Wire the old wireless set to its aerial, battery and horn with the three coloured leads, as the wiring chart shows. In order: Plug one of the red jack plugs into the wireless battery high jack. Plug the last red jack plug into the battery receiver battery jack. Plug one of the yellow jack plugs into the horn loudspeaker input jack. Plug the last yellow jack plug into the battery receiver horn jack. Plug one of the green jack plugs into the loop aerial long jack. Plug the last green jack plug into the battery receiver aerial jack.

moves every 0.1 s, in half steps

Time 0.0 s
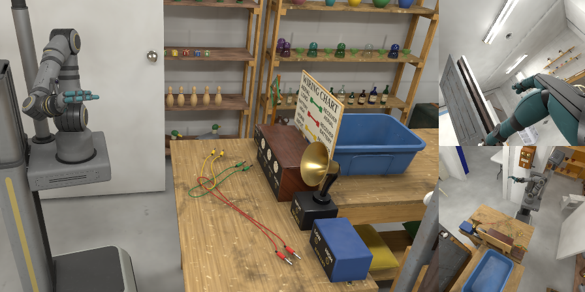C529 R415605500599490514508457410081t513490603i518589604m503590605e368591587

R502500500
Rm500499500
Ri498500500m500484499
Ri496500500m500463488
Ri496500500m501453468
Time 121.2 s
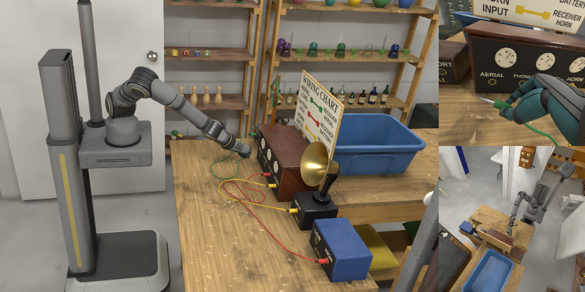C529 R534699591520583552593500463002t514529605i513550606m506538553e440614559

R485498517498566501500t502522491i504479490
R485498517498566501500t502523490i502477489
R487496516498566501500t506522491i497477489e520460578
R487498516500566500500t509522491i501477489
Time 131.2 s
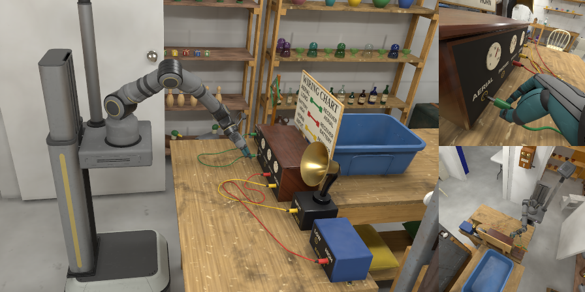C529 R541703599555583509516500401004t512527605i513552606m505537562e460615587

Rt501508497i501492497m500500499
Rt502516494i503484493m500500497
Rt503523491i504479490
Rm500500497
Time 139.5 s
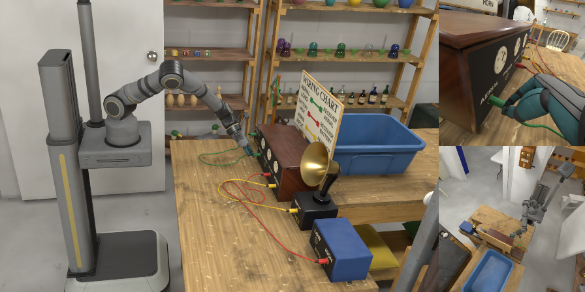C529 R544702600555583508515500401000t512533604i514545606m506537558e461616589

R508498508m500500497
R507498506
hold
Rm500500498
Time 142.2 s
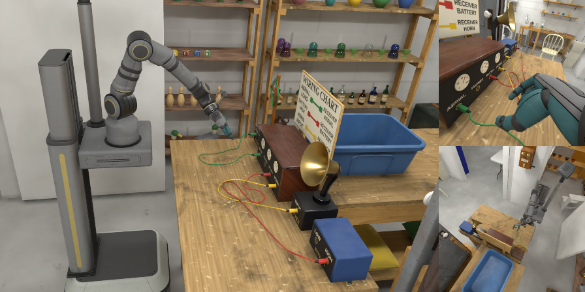C529 R519678596556583509516500401023t513515604i513563605m506537562e430592594

R481484497
hold
hold
R502498499
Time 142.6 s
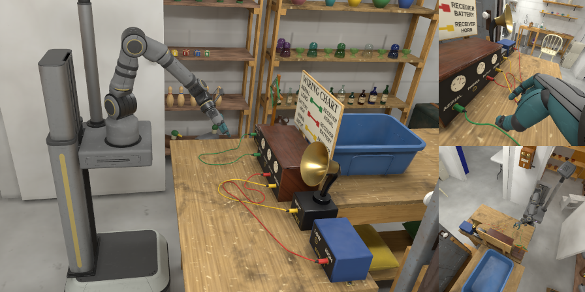C529 R516676596555583509516500401023t513515604i513563605m506537562e426590597

hold
hold
hold
hold
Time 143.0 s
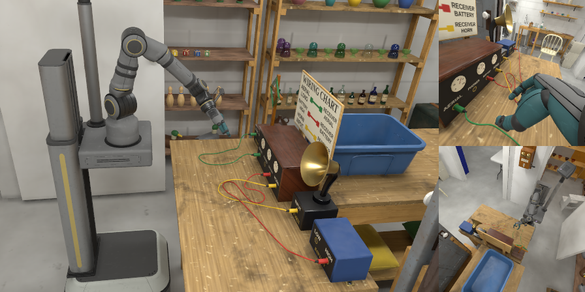C529 R516675596555583509516500401023t513515604i513563605m506537562e426590597

hold
hold
hold
hold
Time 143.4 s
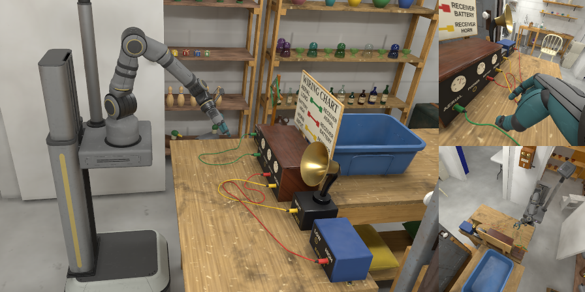C529 R516675596555583509516500401023t513515604i513563605m506537562e426590597

done
